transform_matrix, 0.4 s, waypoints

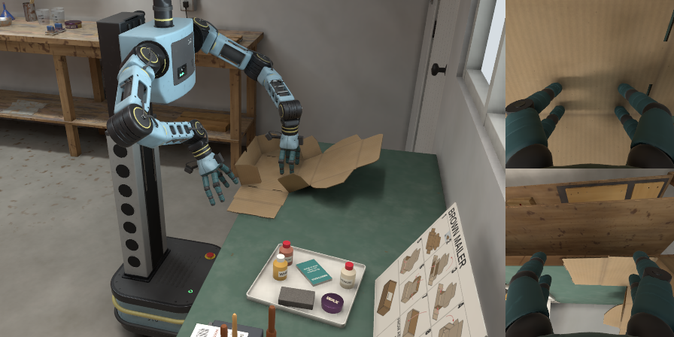R 323 -226 802, 50 -6 -86, 5 100 -4, 112, tips 19 -66 131, 19 66 131, -19 67 131, -19 -66 131. L 488 58 778, 4 0 -100, 4 100 0, 75, tips 18 46 131, 19 -45 131, -19 -45 131, -19 45 131. Base. Camera 768 -1582 1619, -22 86 -46, 97 25 1
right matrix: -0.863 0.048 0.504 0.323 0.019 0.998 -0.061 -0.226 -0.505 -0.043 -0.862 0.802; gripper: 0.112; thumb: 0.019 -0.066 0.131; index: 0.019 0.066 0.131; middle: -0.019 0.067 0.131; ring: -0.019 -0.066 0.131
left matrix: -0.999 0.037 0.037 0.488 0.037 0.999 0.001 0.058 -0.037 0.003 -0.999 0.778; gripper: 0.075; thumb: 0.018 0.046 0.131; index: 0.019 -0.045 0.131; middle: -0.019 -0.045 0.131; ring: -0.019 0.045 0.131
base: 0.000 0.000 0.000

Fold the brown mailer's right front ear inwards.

right matrix: -0.502 0.038 0.864 0.301 0.015 0.999 -0.035 -0.173 -0.865 -0.005 -0.502 0.810; thumb: 0.019 -0.065 0.131; index: 0.019 0.067 0.131; middle: -0.019 0.066 0.131
left matrix: -0.998 0.042 0.054 0.488 0.042 0.999 -0.006 0.057 -0.054 -0.003 -0.999 0.768; gripper: 0.060; thumb: 0.018 0.037 0.132; index: 0.019 -0.042 0.131; ring: -0.019 0.046 0.132
